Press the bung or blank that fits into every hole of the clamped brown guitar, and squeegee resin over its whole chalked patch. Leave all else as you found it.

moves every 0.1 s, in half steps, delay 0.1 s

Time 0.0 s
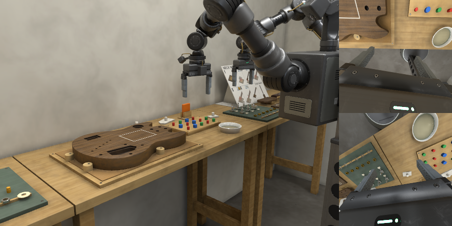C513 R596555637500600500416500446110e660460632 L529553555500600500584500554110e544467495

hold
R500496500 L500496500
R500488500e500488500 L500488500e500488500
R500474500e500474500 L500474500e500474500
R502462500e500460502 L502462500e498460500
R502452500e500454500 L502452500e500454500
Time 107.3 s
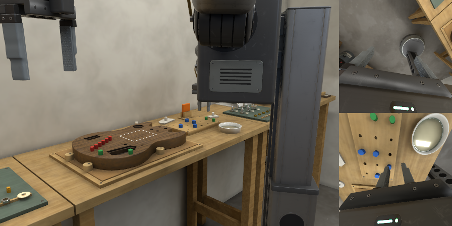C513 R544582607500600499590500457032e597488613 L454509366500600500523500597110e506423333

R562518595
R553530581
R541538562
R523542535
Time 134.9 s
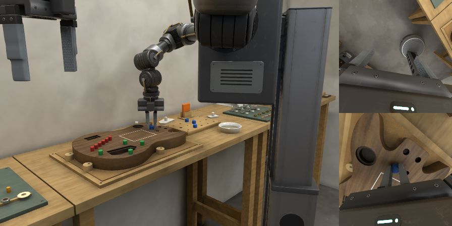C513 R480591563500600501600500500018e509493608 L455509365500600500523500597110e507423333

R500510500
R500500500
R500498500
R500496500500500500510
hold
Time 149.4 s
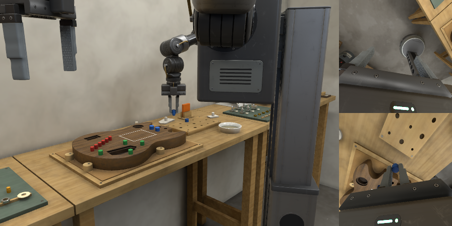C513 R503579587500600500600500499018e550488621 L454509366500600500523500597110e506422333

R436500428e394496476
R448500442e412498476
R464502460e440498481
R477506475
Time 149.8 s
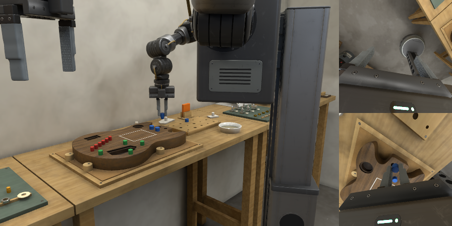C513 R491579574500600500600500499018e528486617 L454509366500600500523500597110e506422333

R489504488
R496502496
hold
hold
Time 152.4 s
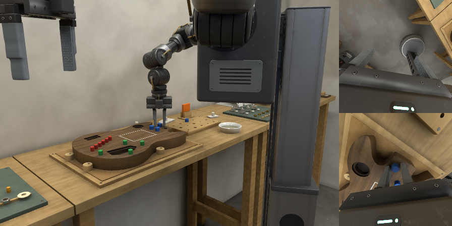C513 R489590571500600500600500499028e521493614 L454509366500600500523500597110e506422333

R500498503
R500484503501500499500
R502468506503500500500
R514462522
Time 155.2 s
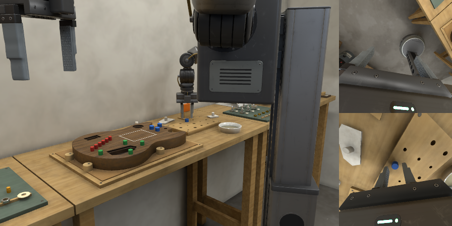C513 R523597628500600500600500499036e572491620 L454509366500600500523500597110e507423333

R501520499
hold
hold
hold
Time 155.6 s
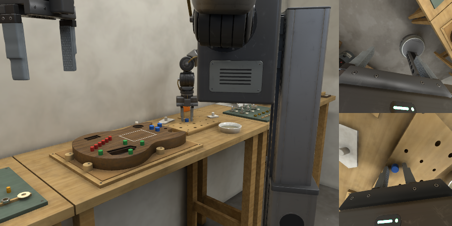C513 R523601628500600501600500499036e569492621 L454509366500600500523500597110e507423333

R500500500499500501473
hold
hold
hold
hold
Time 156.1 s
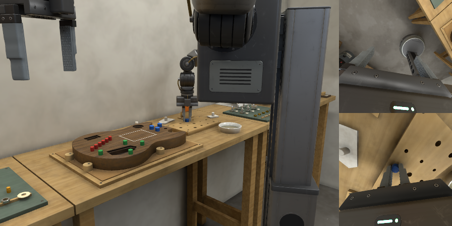C513 R523601628500600500600500499018e570492621 L454509366500600500523500597110e507423333

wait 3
R500482500
R500462500501500499500
R499440496
R495426486
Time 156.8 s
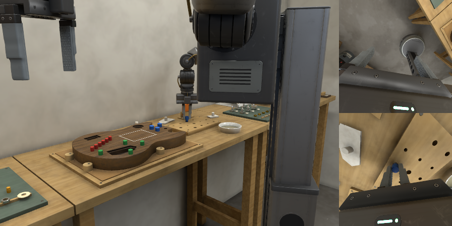C513 R523596628500600500600500500018e572491620 L454509366500600500523500597110e507423333

R481422458499500499500
R469428429
R458448404
R453470392
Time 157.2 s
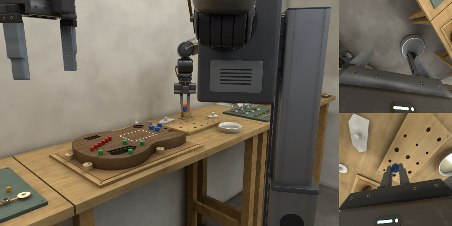C513 R519582619500600501600500499018e575489620 L455509366500600500523500597110e506423333

R449486385
R451494384e407494510
R452500385e395490505
R452500385e380490497
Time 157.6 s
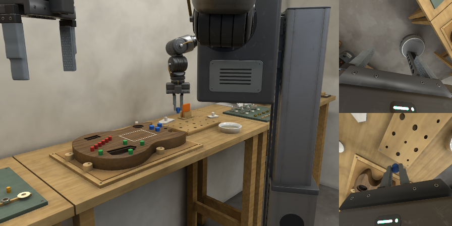C513 R509579597501600501600499499018e562489621 L454509366500600500523500597110e506422333

R453500387e375496488
R454500394e372498479
R460502407
R468502422e397494471
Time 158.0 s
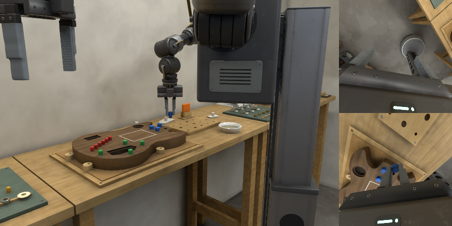C513 R501579577500600501600500500018e537488619 L454509366500600500523500597110e507422333

R478504445e425492476
R485506465e449492481
R494506484e475496490
hold
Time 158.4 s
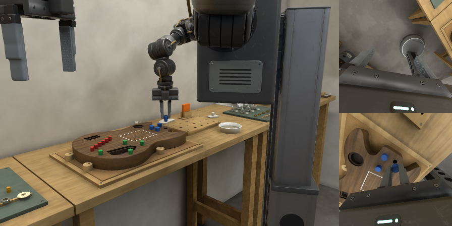C513 R496580565501600500600499499018e521487614 L454509366500600500523500597110e507423333

hold
hold
hold
R500516500
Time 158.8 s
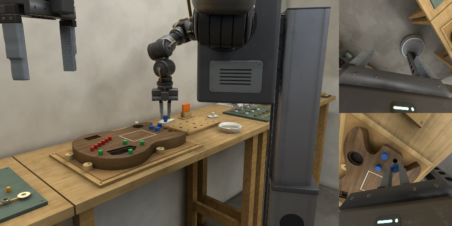C513 R496580565500600500600500499018e520486614 L454509366500600500523500597110e507423333

R500534500501500501500
R500540500
R499534501
R499526501
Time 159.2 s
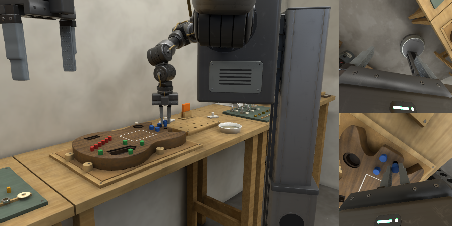C513 R496586565500600501600500499018e519490613 L454509366500600500523500597110e507423333

R500524500
R500522500
R500524500
R501526501
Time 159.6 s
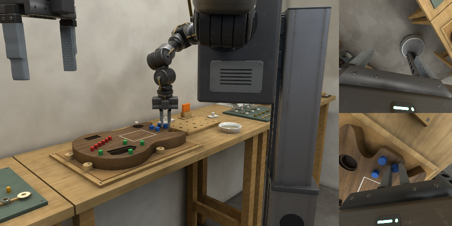C513 R496589565500600501600500500018e519492613 L455509366500600500523500597110e507423333

R500528503
R500524503
hold
hold
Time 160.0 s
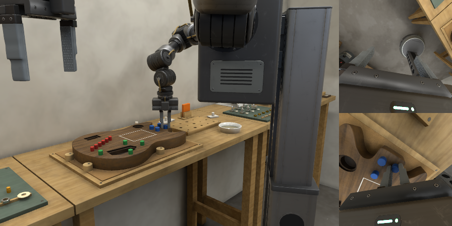C513 R496590565500600501600500500018e519493613 L455509365500600500523500597110e506423333

hold
R501510501
R500498500
R500496500
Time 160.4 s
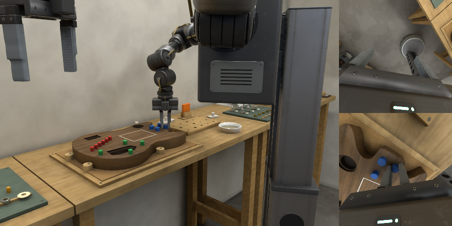C513 R496590565500600501600500500018e519493613 L455509366500600500523500597110e506423333

R500496500500500500510
hold
hold
hold
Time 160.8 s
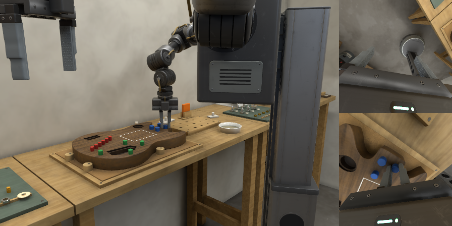C513 R496590565500600501600500500026e519493613 L454509366500600500523500597110e507423333

R500496500
R501480501
R504464507
R520460528
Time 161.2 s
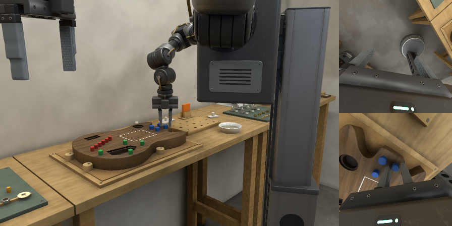C513 R496588565500600501600500500028e519492613 L454509366500600500523500597110e507423333

R536468556501500499508
R556480581e619484539
R563490599e642492534
R569496605500502500500e656500525
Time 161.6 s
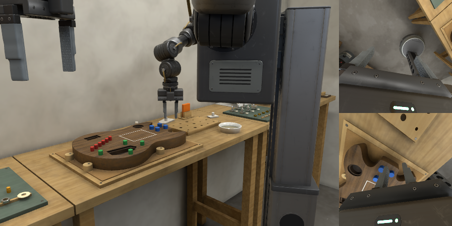C513 R503582576500600501600500500036e533488618 L454509366500600500523500597110e506422333

R570498606e655506512
R567498603500504500500
R567500603
R566500602
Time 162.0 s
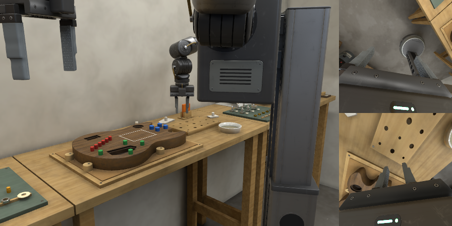C513 R517581597500600500600500498036e563489621 L454509366500600500523500597110e506423333

R567500603501502501500
R567502603500504500500
R567502603
R567500603501502499500
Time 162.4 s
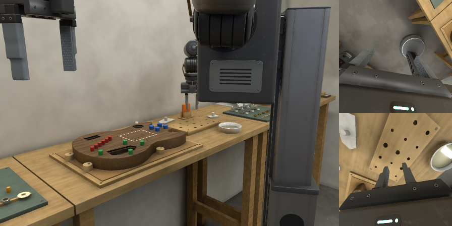C513 R530582617500600500600500496036e584490618 L454509366500600500523500597110e506423333

R567500603
R566500605503502500500
R564500603500504500500
R566500605
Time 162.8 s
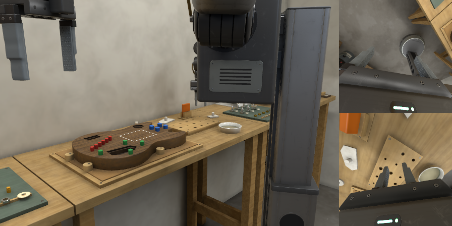C513 R543582638500600500600500494036e593490614 L454509366500600500523500597110e506423333

R567504603
R566514602503502500500
R562524597
R550540581501502499500
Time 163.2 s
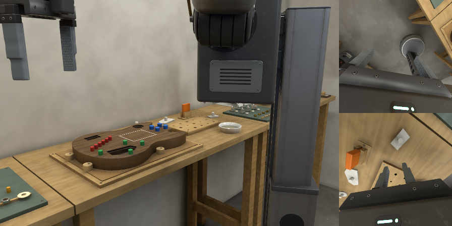C513 R557583658499600500600501492036e592489615 L454509366500600500523500597110e506423333

R535550557501502499500
R519550534501502499500
R508540515
R500524503
